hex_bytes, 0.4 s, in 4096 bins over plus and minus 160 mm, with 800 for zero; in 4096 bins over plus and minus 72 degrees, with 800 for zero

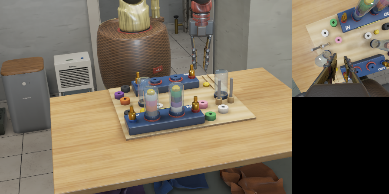R 179 606 1525, -2 100 0, -100 -2 6, 25. Base. Camera 769, -2 44 90, 100 6 0

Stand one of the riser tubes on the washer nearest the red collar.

93C3F38058078057F3CFD800800800
